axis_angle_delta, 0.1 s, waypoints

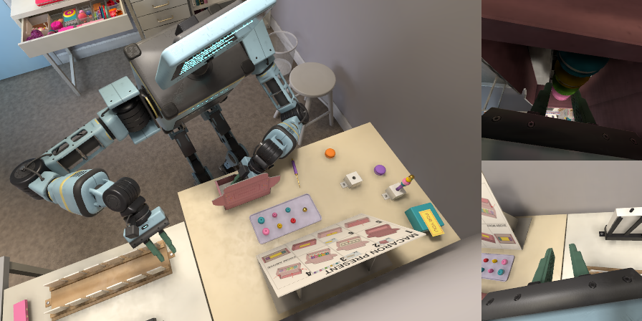R 531 -380 961, 73 1 -68, 0 -100 -2, 28. L 418 -75 779, -9 -68 -73, 96 -26 12, 36. Base. Camera 800 -256 1752, -42 24 -87, 58 81 -6

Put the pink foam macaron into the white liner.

right position: 0.0 0.1 0.0
left position: 0.0 0.0 0.1; gripper: 3.6
base: 0.0 0.0 0.0
